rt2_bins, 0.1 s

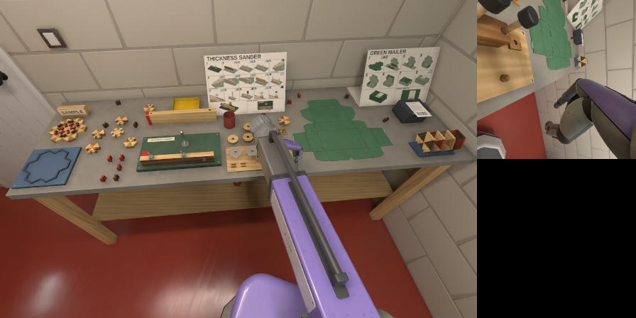R 592 163 98, -43 -39 -81, 72 -69 -4, 14, tips 15 25 122, 15 71 123, 7 36 87, -8 31 79, -18 32 71. Base. Camera 26 197 829, 57 20 -80, 33 -94 0

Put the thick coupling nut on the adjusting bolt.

0 133 146 126 123 130 138 215 128 128 128 128 128 128 128 128 128 128 128 128 128 128 128 128 128 128
